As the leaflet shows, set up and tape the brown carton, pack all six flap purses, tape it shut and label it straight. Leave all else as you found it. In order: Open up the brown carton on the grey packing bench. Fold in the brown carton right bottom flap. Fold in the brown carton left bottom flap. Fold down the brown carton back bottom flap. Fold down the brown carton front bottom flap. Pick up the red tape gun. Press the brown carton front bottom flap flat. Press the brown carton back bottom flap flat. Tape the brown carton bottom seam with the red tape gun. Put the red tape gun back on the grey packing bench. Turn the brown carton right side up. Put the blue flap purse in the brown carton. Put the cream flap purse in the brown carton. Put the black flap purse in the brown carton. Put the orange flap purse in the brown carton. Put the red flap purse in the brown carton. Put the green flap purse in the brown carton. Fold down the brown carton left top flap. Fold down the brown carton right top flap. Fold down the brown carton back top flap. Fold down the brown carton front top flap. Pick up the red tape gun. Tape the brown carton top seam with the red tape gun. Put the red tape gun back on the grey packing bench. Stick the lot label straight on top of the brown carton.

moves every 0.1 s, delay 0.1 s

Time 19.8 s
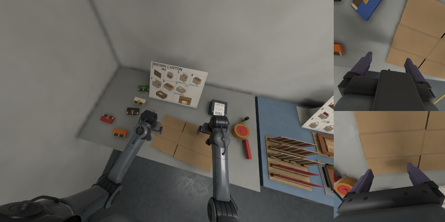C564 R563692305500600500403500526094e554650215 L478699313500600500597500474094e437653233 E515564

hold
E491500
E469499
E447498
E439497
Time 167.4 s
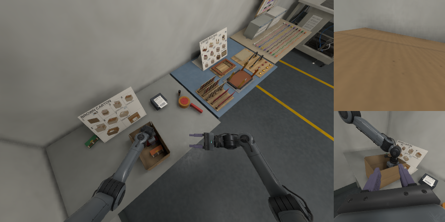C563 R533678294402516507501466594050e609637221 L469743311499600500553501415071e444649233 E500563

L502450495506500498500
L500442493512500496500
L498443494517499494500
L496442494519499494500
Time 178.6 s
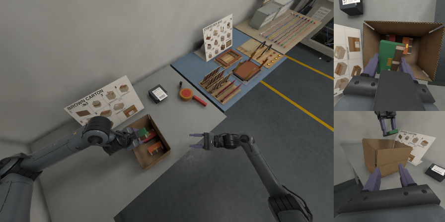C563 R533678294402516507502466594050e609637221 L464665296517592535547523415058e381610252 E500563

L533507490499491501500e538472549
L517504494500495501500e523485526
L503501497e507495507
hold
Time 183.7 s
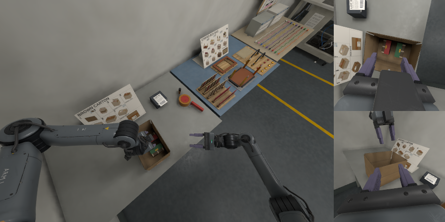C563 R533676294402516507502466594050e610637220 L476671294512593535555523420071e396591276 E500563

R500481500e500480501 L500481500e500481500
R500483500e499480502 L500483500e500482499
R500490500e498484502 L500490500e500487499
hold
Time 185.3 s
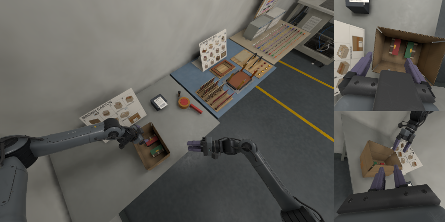C563 R530680286407535509478424561026e616634211 L459696309520594528555513417094e383597264 E500563

R496503489525492490500 L484519514494501494500
R497503489525491490500 L495506505
R497504489524490489500 L500501500500500499500
R496504490524490489500 L500500500
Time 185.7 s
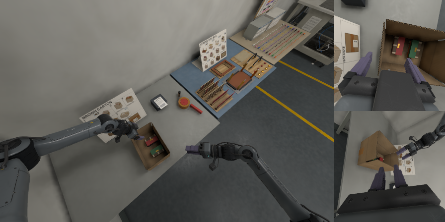C563 R529682281412545513459412524026e620631207 L452705315529594518554500416094e383599263 E500563

R495503491524489490500
R496503491524489490500
R497504492524489490500
R496504491524489489500
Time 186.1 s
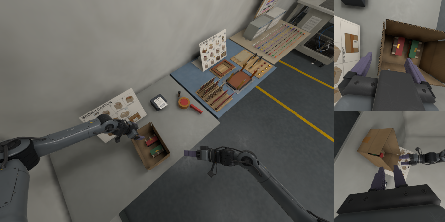C563 R527683277417553517444418484026e622628203 L452705315529594519554500416094e383599262 E500563

R496504493524489489500
R496505493524488489500
R495505493524488488500
R494505492523489488500
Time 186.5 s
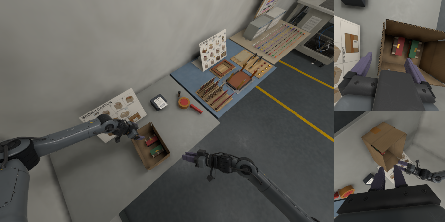C563 R525685274423559524439441447026e624626200 L452705315529594519554500416094e383599262 E500563

R494506493523489488500
R494507494523488487500
R494507494522488487500
R493507495522488487500
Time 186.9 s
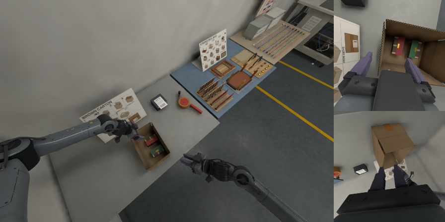C563 R523688271429563532443476421026e624626196 L452705315529594519554500416094e383599262 E500563

R492508495522488486500
R491508496522488485500
R490509496522488485500
R489511496521489485500
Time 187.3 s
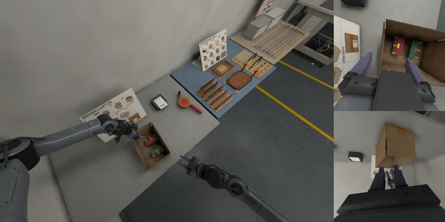C563 R519692268436565541458516411026e621628192 L452705315529594519554500416094e383599262 E500563

R488512497521489483500
R486513497520488482500
R484516498519488482500
R481518499519489482500
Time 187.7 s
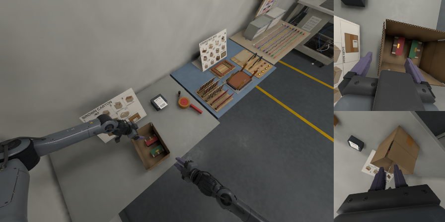C563 R514697267444565551482551416026e614633187 L452705315529594519554500416094e383599262 E500563

R477521500518489480500
R474525501517489479500
R467531503515488478500
R464534503512488479500
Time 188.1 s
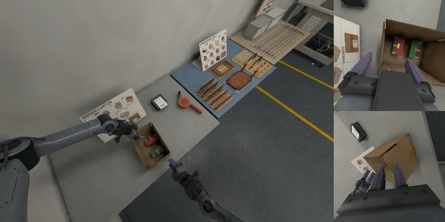C563 R504706267454565560514572432026e600642186 L452705315529594519554500416094e383599262 E500563

R475521502507493487500
R492507501502498495500
hold
hold
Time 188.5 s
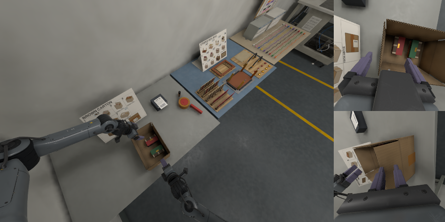C563 R494716268460567563536575444026e586648189 L452705315529594519554500416094e383599262 E500563

R499497505 L502515498
R497496510500499500500 L506528494
R495496513 L509521489
R493498513 L508506488
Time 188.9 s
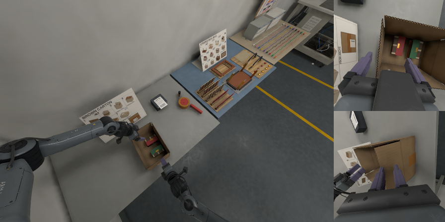C563 R493715270460567563536574444026e586648190 L453712314529594518554500416094e385603263 E500563

R491500514 L508500486
R490501515 L510502483e500501499
R490504516 L511505480
R490507517 L512508478
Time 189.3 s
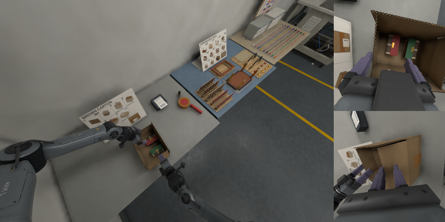C563 R490715276460567563536574444026e582650194 L457714308529594519554500416094e385604262 E500563

R490510517 L513512477
R490513516 L512515480
R491516515 L510518482499500500500
R493520513 L508519484
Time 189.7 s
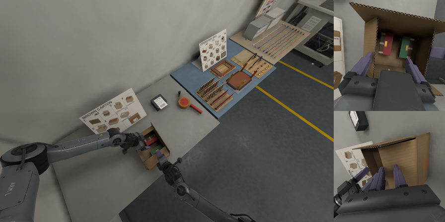C563 R485719282460567563536574444026e576652199 L462718300529594519554501416094e387608260 E500563

R495523511 L506521486
R497523508 L505523488
R500519504 L503525491e511512500
R502510500 L502524494
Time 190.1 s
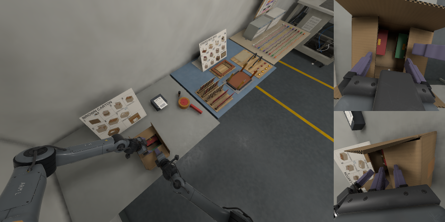C563 R482728287459567562536574444026e570653204 L465727295529594519554501416094e390614259 E500563

R509491489 L501515497
R517473478501499499500 L500506498
R518463477504492500500
R515458486507484500500
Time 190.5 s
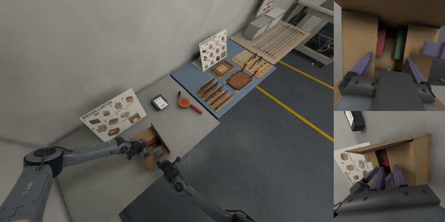C563 R486724282459567563537575444026e575652200 L465733294529594519554500416094e393617259 E500563

R514461497509478499500
R513466505509475499500
R513472512508475497500
R512477515508474496500
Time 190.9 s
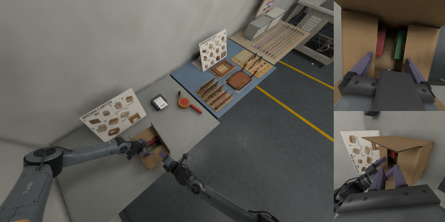C563 R492708280443560556551579467026e596646204 L465733294529594519554500416094e393617259 E500563

R511483519507474495500
R512489522506474494500
R510495524505474494500
R509500525505474493500
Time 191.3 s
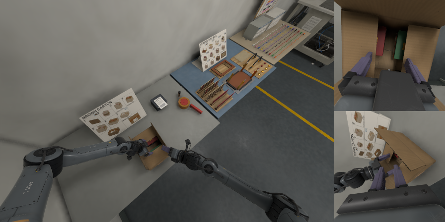C563 R497700288429560538564577498026e608639221 L465733294529594519554500416094e393617259 E500563

R506506525505474493500
R503510524505474493500
R499515523505475493500
R495519522506475493500
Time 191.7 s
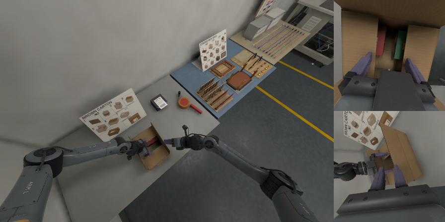C563 R499702299426565514566569530026e604633242 L465733294529594519554500416094e393617259 E500563

R490524519506475493500
R489525516506477494500
R493516509504486496500
R499506503501495498500
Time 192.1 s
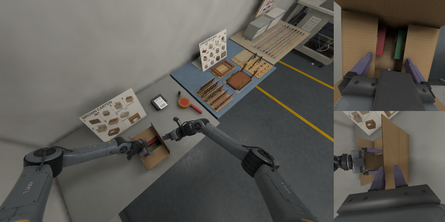C563 R495712308431572494555559559026e587628262 L465733294529594519554500416094e393617259 E500563

R501502499
hold
hold
hold
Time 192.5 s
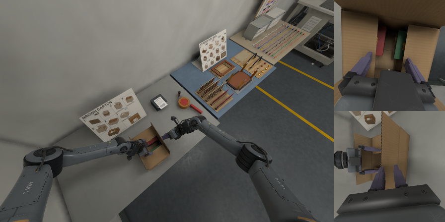C563 R495713309432573491554557562026e584627264 L465733294529594519554500416094e393617259 E500563

R491498495500499500500
R481496490
R475498486500499500500
R476502485
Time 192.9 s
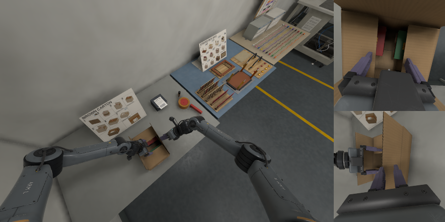C563 R491712307432573491553557562026e583628264 L465733294529594519554500416094e393617259 E500563

R477508484
R477512483
R479517485
R482520487
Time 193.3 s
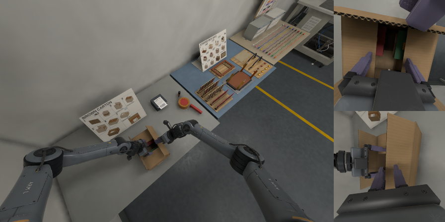C563 R482715301432573491553557563026e578630262 L465733294529594519554500416094e393617259 E500563

R486524490
R490525492 L500498498
R495517495 L498478497
R499509498 L495457495
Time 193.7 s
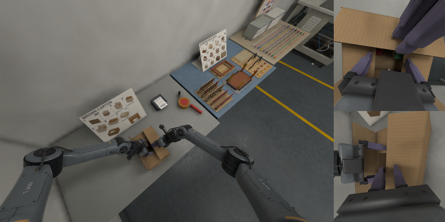C563 R476723297432573490552558563025e570633261 L465732294529594519554500416094e393616259 E500563

R501508499 L487446493501499500500e468469493
R501511499 L480447485503498500500e463468484
R501513499 L470456475505498500500e458470470
R502512500 L463470468507499500500e458473458
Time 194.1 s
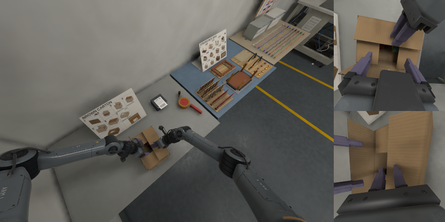C563 R475726296432573490552558563025e568634260 L460711289528593521555502417094e379605255 E500563

L462494468508500501500
L466517473508501502500
L481534484506501501500
L496538497
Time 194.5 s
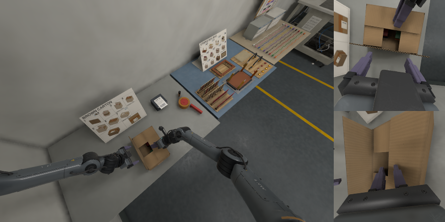C563 R475728296432573490552558563025e566634260 L445707276527591531555512417094e366598238 E500563

L512520508
L520500514
L524495517
L526499517e516508521
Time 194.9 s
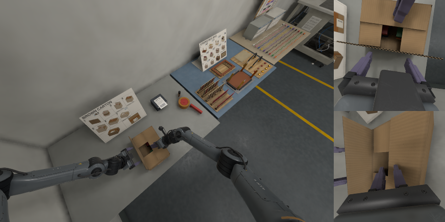C563 R475728296432573490552558563025e566634260 L448716278527590534555514418094e370604241 E500563

L526504517
L526510518
L524517516
L521521513
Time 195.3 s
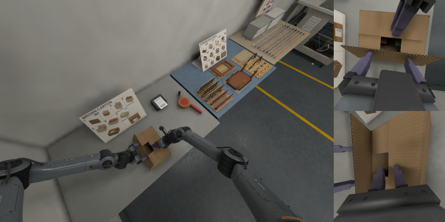C563 R476728297433573491553557563026e566634261 L458718285527591533554514417094e378609249 E500563

L517525510
L514526508
L509517504
L506507502
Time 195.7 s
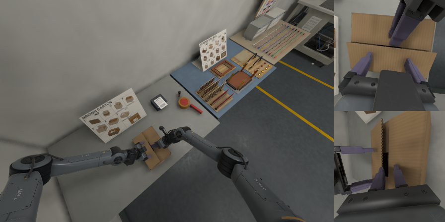C563 R476728297433573491553557563026e566634261 L464728290527591532554514417094e387617253 E500563

hold
hold
R503484501 L496488497
R510466505500500501524 L489475492e481483495
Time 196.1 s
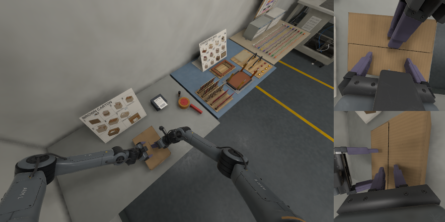C563 R476728297433573491553557563026e566634261 L465729290527591532554513417094e388618253 E500563

R524464510500499505500 L481470487
R536471512500498511500 L479468488
R547483511500497518500 L488464497504499501500
R555495508501498524500 L499461509508498502500
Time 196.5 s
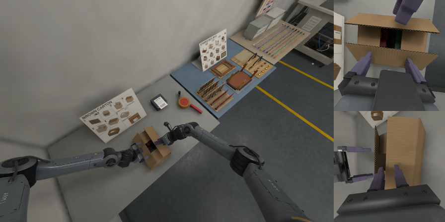C563 R485715300427568490548560564036e582631261 L459717286527590533555514418094e378609249 E500563

R559504505500501524500 L510462519507499501500e497488505
R560508503500504521500 L516467524505499500500e504491514
R559511502500508518500 L512480518
R559515498499511514500
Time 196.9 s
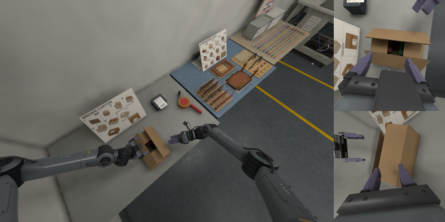C563 R509715303409541491526572564050e591630257 L462701293525587543556523421094e375604250 E500563

R557518494499515509500e506510482 L500500499500500500500
R556520494499518505500e512512474
R557523490498520501500e522511463
R556523488499522497500e528511453
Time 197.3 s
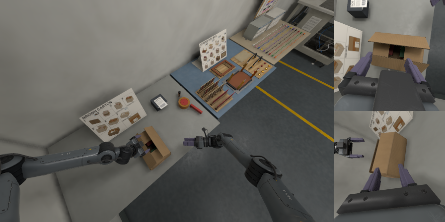C563 R534722302404527511528577557050e594634250 L463699295525587543556523421094e376603251 E500563

R556523486499524492500
R557523484498524489500
R559522483498523486500
R559520482499523483500
